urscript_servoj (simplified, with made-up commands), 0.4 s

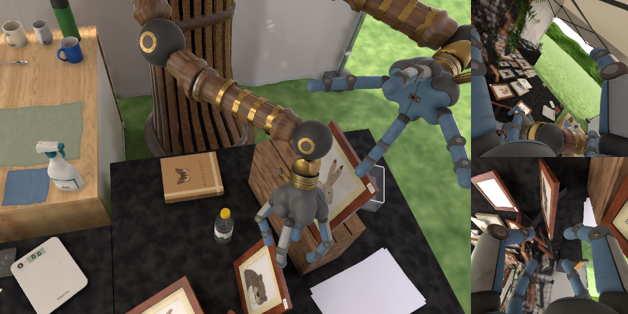R joints 11 48 -51 58 9 -78 -3, 928 -162 327, 42 -25 -87, 77 61 20, 84, tips 0 -52 179, 52 0 179, 0 52 179, -52 0 179. L joints -37 82 96 71 -4 -106 72, 907 -70 699, 29 -95 -12, -8 -15 99, 195, tips 0 110 179, 146 0 158, 0 -110 179, -146 0 158. Torso joints 555. Camera 1116 -469 1154, -47 30 -83, 44 89 7
right: servoj([0.1957, 0.8390, -0.8838, 1.0137, 0.1630, -1.3625, -0.0593])
right: rq_move(145)
right: set_thumb([0.000, -0.052, 0.179])
right: set_index([0.052, 0.000, 0.179])
right: set_middle([0.000, 0.052, 0.179])
right: set_ring([-0.052, 0.000, 0.179])
left: servoj([-0.6544, 1.4257, 1.6746, 1.2345, -0.0667, -1.8469, 1.2600])
left: rq_move(0)
left: set_thumb([0.000, 0.110, 0.179])
left: set_index([0.146, 0.000, 0.158])
left: set_middle([0.000, -0.110, 0.179])
left: set_ring([-0.146, 0.000, 0.158])
set_torso([0.555])

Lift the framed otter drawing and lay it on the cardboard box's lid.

right: servoj([0.1993, 0.8410, -0.8860, 1.0254, 0.1661, -1.3725, -0.0601])
right: set_index([0.051, 0.000, 0.179])
right: set_middle([0.000, 0.051, 0.179])
left: servoj([-0.6536, 1.4324, 1.6723, 1.2332, -0.0711, -1.8469, 1.2648])
left: set_index([0.146, 0.000, 0.157])
left: set_ring([-0.146, 0.000, 0.157])
set_torso([0.513])
